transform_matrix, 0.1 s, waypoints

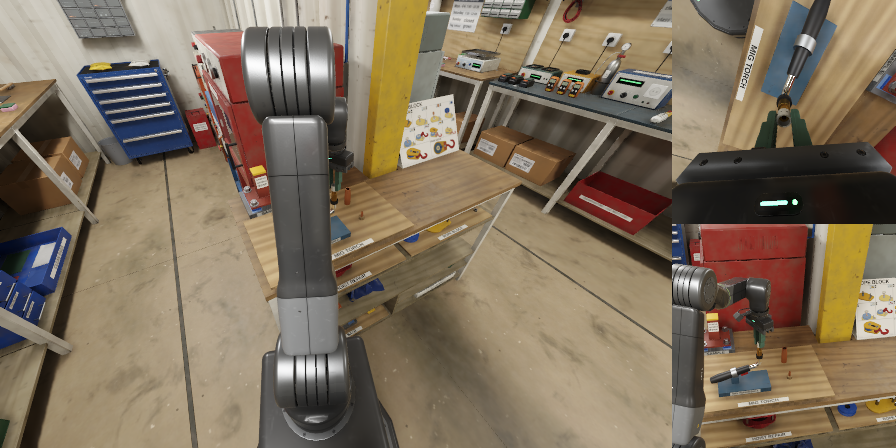R 567 -122 1069, -1 0 -100, 67 74 -1, 18. Camera -87 -15 1524, 72 -12 -69, -17 -99 0
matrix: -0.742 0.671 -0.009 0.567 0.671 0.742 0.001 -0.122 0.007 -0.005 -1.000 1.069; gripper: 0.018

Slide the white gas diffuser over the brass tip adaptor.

matrix: -0.570 0.822 -0.006 0.567 0.822 0.570 0.002 -0.122 0.005 -0.004 -1.000 1.069; gripper: 0.000
